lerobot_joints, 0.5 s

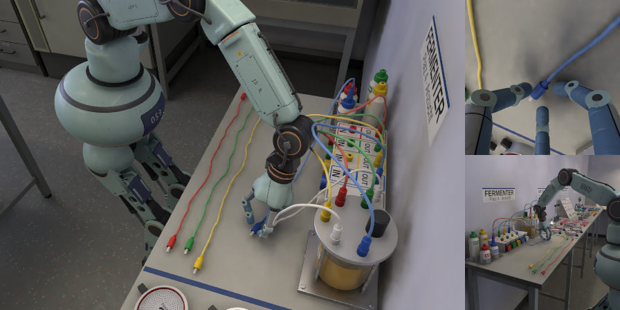R joints 24 55 74 -17 51 -2, 496 -306 25, -19 -22 -96, 97 -19 -14, 32, tips 0 -24 146, 21 12 147, -21 12 147. Torso joints 289. Base. Camera 602 -827 756, -23 69 -69, 95 31 -1
{"j1.pos": 23.8, "j2.pos": 54.7, "j3.pos": 73.8, "j4.pos": -17.2, "j5.pos": 51.2, "j6.pos": -1.9, "grip.pos": 22, "thumb_x.pos": 0.0, "thumb_y.pos": -23.7, "thumb_z.pos": 146.5, "index_x.pos": 20.5, "index_y.pos": 11.9, "index_z.pos": 146.8, "middle_x.pos": -20.7, "middle_y.pos": 12.0, "middle_z.pos": 146.8, "t1.pos": 288.7, "forward.pos": 0.0, "left.pos": 0.0, "turn_left.pos": 0.0}

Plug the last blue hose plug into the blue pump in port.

{"j1.pos": 23.7, "j2.pos": 56.7, "j3.pos": 73.0, "j4.pos": -17.5, "j5.pos": 50.1, "j6.pos": -1.5, "grip.pos": 14, "thumb_x.pos": 0.0, "thumb_y.pos": -18.7, "thumb_z.pos": 146.5, "index_x.pos": 15.5, "index_y.pos": 8.9, "index_z.pos": 146.8, "middle_x.pos": -15.8, "middle_y.pos": 9.0, "middle_z.pos": 146.8, "t1.pos": 288.7, "forward.pos": 0.0, "left.pos": 0.0, "turn_left.pos": 0.0}
